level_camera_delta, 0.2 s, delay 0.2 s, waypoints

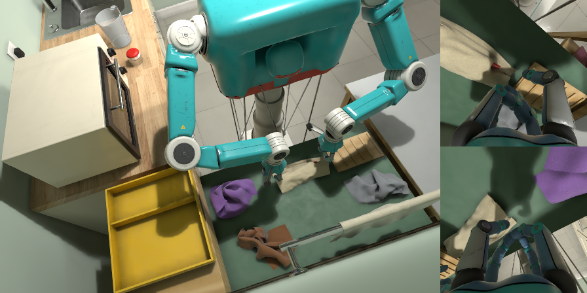R 74 953 379, 1 100 0, -42 0 91, 28, tips 0 -18 123, 4 0 112, 0 23 123, -5 0 113. L 280 959 453, 1 100 -1, -9 1 100, 35, tips 0 28 123, -17 0 77, 0 -20 123, 12 0 98. Base. Camera 1773, -12 88 46, 99 14 0

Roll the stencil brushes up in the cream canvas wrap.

R500499501500500500499i490500491m500499500r509500493 L499500501500500500490t500495500i500500503m500505500r507500490 B500500500
